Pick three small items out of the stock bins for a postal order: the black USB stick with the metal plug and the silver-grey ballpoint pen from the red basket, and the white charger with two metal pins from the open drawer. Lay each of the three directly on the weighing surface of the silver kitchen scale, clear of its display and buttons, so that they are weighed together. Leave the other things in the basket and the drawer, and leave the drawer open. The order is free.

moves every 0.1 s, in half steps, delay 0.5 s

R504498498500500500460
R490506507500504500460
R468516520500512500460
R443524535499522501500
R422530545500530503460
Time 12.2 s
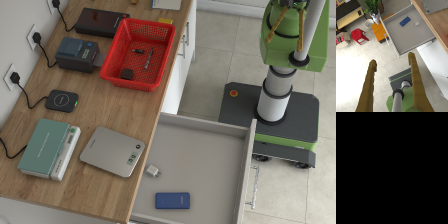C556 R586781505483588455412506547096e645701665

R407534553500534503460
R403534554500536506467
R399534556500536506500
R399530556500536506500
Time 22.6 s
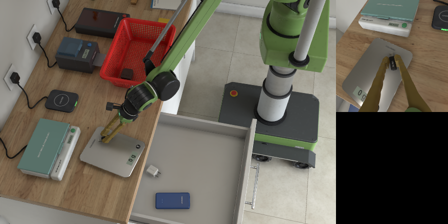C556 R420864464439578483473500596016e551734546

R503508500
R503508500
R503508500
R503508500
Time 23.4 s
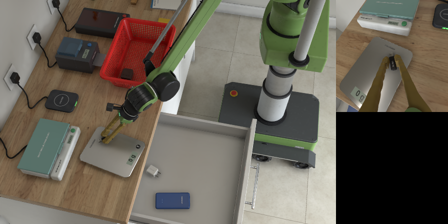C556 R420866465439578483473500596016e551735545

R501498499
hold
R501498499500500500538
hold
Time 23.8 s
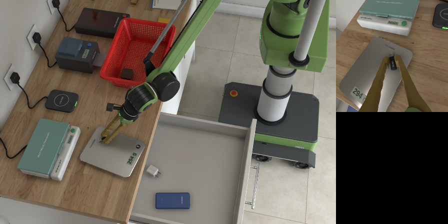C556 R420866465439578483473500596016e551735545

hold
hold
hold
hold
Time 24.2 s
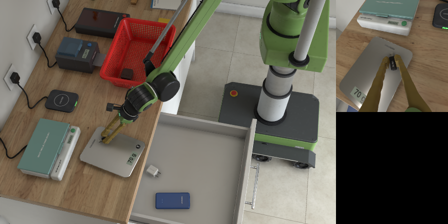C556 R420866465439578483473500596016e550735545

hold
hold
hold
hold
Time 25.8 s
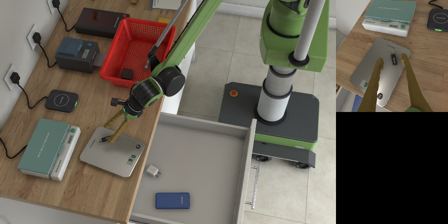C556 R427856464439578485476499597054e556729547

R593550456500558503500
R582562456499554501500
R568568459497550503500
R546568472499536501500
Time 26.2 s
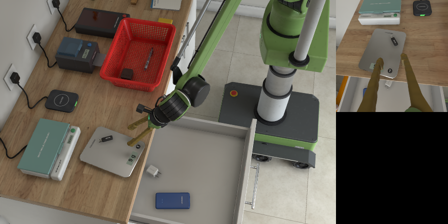C556 R450856459435576505502496600054e567725541

R526564481500522500500
R511552491500512500500
R503538497
R500520500
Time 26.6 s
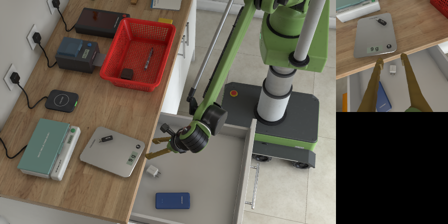C556 R467865452439575526538498593054e572736525

R500506500
hold
hold
R493518504
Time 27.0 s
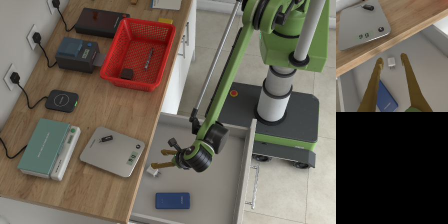C556 R473880447444574537555500583054e571750515

R483542506
R478554506
R479554508
R480556506
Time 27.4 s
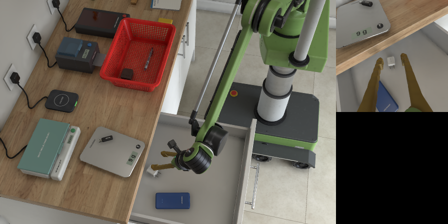C556 R473882447444574537555500583054e570752514

R479556505499498499500
R482548505
R487538505
R492530500
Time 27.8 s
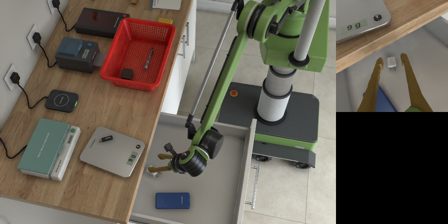C556 R469891449444574537555500583054e567758513

R494520500
R499508501
hold
hold
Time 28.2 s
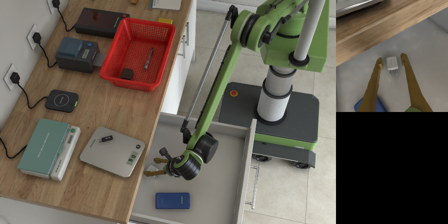C556 R465902450445575536555500584054e563767511

hold
R501500499500500500460
R501498499500500500460
R501498501500500500460
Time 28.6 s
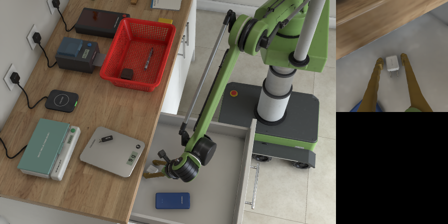C556 R463907450445575536555500584054e561771510

R501498501500500500460
R501498499501500501460
R501498499501500501464
hold
hold
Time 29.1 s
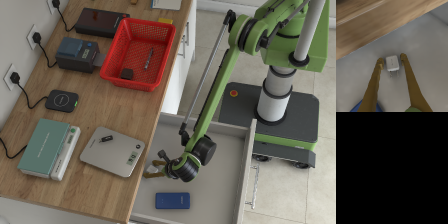C556 R463907450445575536554500584048e561771510

hold
hold
R517474497500498500500
R534448496500496500500
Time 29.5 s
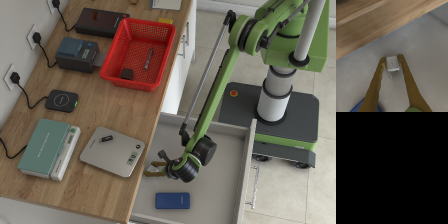C556 R463907450444575537554500584035e561771510

R546420494500492500500
R549402494500488500500
R539388496500484500500
R524382498500482500500
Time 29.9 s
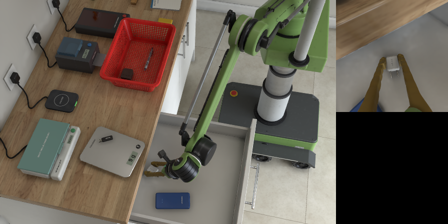C556 R463906450444575536554500584034e561771510

R492386503500484500500
R459390508501486501500
R431406509500488503500
R411422510500490503500
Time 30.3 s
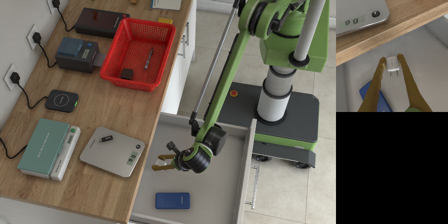C556 R473888449442575532548500588034e568755513

R396438506499490501500
R387456501499492501500
R381478496499492504500
R379498491499492504500
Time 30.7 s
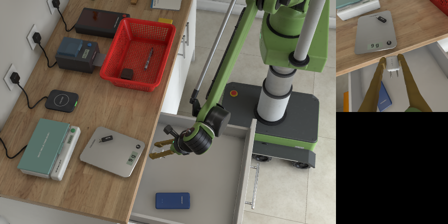C556 R470866450439575526538499592034e574736524

R384516493500492503500
R394530494
R414538496497496503500
R435542499497498503500
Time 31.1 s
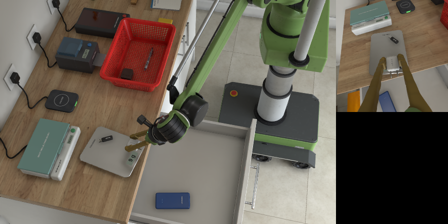C556 R448852451438576522532499595034e567735530

R456536500
R472528498
R487514499500502500500
hold
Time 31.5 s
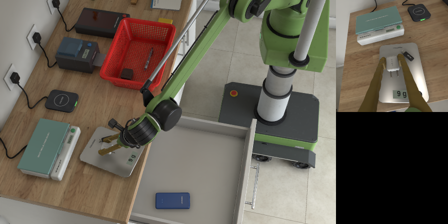C556 R419855449437575519528499596034e554749528

hold
hold
hold
R501502499
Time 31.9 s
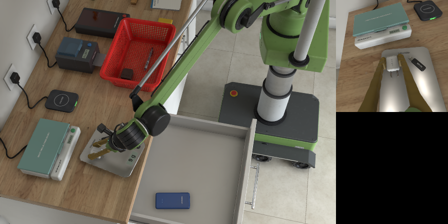C556 R410863448436575518527500596034e548760527

R501504499
R501508499
R503508500
R503508500
R503498500
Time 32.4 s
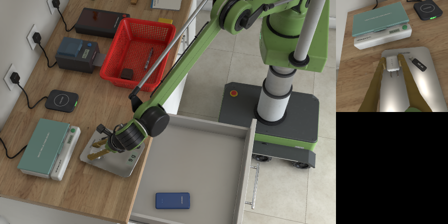C556 R410863448436575519528500596034e547761527

hold
hold
hold
hold
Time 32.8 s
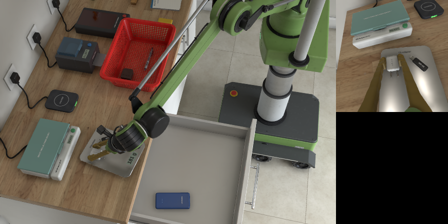C556 R410865448436575519528500596034e547762526

hold
R501498499500500500515
hold
hold
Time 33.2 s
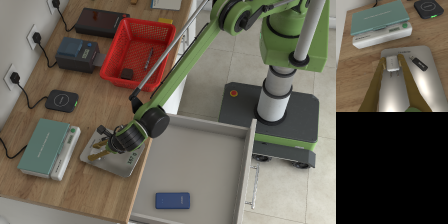C556 R410865448436575519528500596034e547762526

hold
R503496500
R507476498
R514450497499498501500
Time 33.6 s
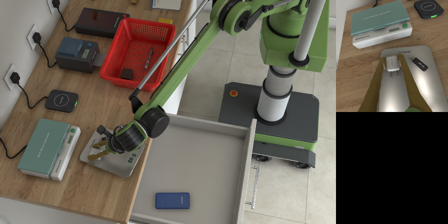C556 R410865448437575519528500596037e547762526

R526426508489504503500
R532416522475514507500
R532422538462524508500
R532438554451532509500
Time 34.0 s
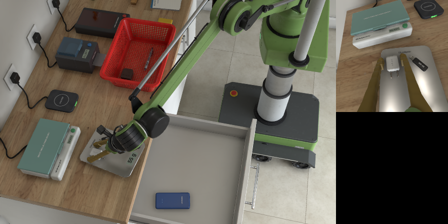C556 R410864448437575519528500596050e547762526

R529452563442538506500
R526464566442540503500
R525474561445540501500
R523478563445540498500
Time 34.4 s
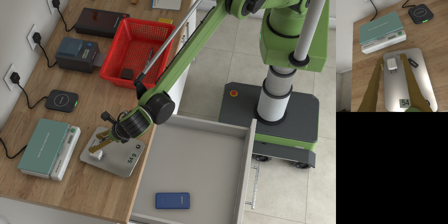C556 R415849452435575513534514593050e552748531

R523480560445542495500
R520484557445542492500
R519484553446542488500
R519484553447544486500
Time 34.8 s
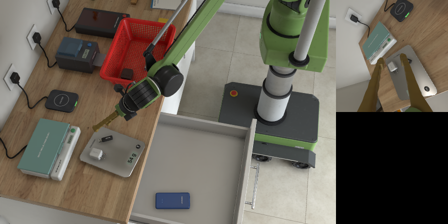C556 R421839465434575499556550565050e559727545

R522486550449544485500
R520488549449542485500
R519490550450544481500
R519490547451544479500
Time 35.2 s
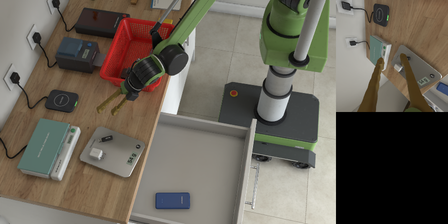C556 R425836479436575487573566518050e564716558

R521492547451544476500
R521494547451544476500
R520496546455544475500
R519498547455546472500
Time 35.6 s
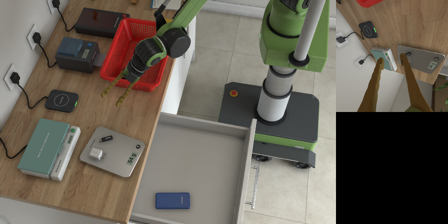C556 R429833490439576477578553468050e569709568

R521498547455546472500
R521500547457546470500
R521502547458544466500
R521502547459544465500
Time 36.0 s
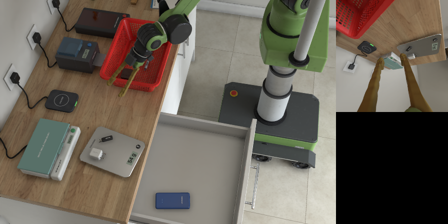C556 R432832500443576469570524432050e572704576

R521504547462546465500
R523506549463546463500
R524508550463544463500
R523512549465544462500
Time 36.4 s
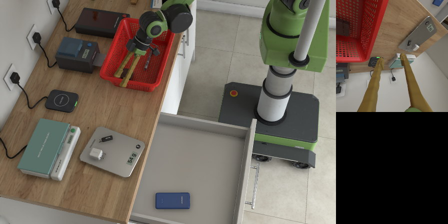C556 R437832512449577461537479410050e574701583

R524512550467546459500
R524512553469546457500
R525512556469544457500
R528512558470544456500
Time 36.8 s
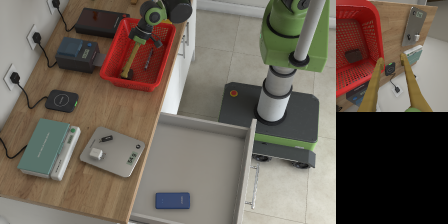C556 R441834523456577454495447415050e575699588

R529514560474544454500
R529516560476544453500
R529518563479546453500
R529522565480546451500
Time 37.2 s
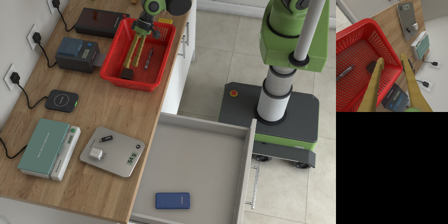C556 R446837535464578448450437441050e575699594

R531530567481546450500
R529538568483544451500
R529548560487538458500
R524558547493528466500
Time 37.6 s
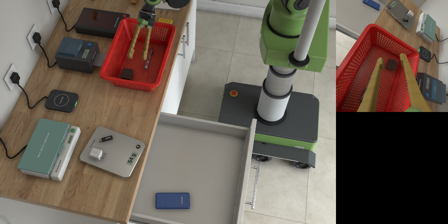C556 R452841549472578443415453477050e573699599

R515554528496516480500
R509544514500506492500
R506526505
R503510500
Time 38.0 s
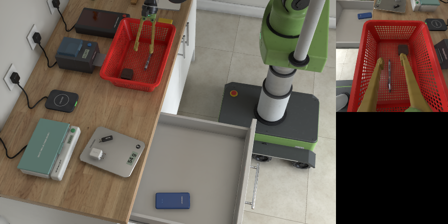C556 R458849564481578440402487514050e569701605

hold
hold
R501514499500500500486
R501528499
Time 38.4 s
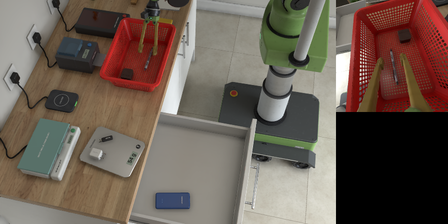C556 R461860570484578440403500525050e560706608

R498532496
R500526494
R500520494
R500514497
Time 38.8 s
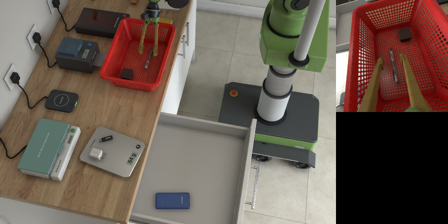C556 R461861570484579440403500525050e559707608

R501506499
hold
hold
R501498499500500500464
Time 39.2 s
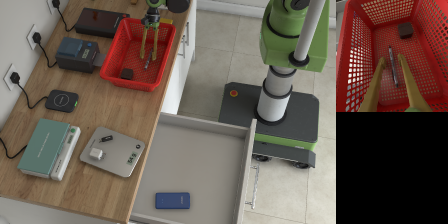C556 R460868569484578440403500525036e553711608

hold
hold
hold
hold
hold
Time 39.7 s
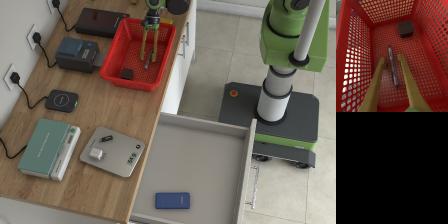C556 R460870568484578440403500525036e551712608

hold
hold
hold
hold
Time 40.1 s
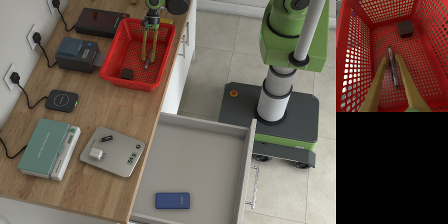C556 R460870568484578440403500525017e551712608

hold
hold
R501472496500498500500
R500444486
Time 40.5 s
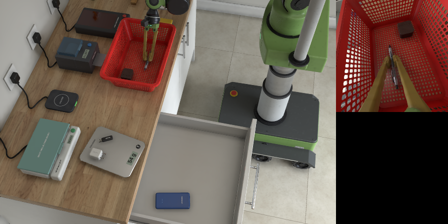C556 R460869568484578440403500525005e551712608

R496418469500496500500
R491408451500496500500
R486412430499494501500
R483424413499494501500
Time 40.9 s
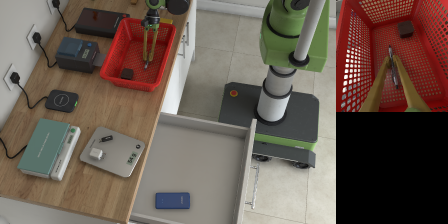C556 R460869568484578440403500525005e551712608

R477438399499494501500
R476448390496494502500
R478456389496494502500
R475464389497494500500
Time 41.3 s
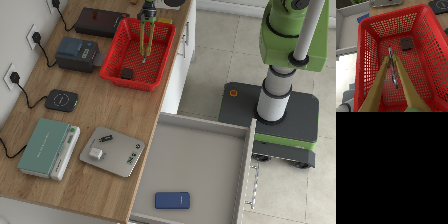C556 R458851560487579440402501521005e563704605

R475472383497494500500
R475482381499496501500
R473494382499496501500
R475506383
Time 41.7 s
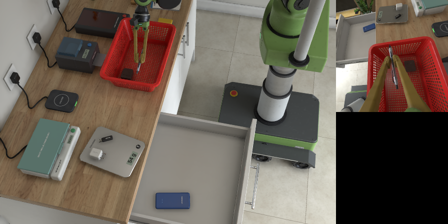C556 R454838538491579440401500516005e569701598

R473520382497498500500
R475528386499498501500
R475538386499498501500
R476544390
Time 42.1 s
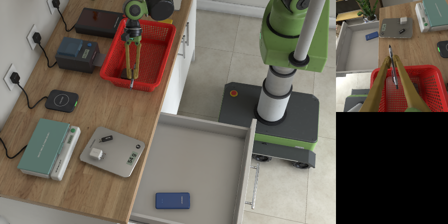C556 R448833512493579440401501512005e566704589

R476548393499500501500
R475552395499498501500
R478556400
R481556412
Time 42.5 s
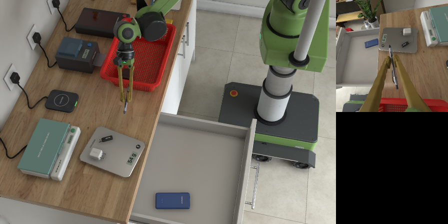C556 R442838487495579439400501509005e558712577

R486554427499500501500
R488550445
R492540465499498501500
R498528476
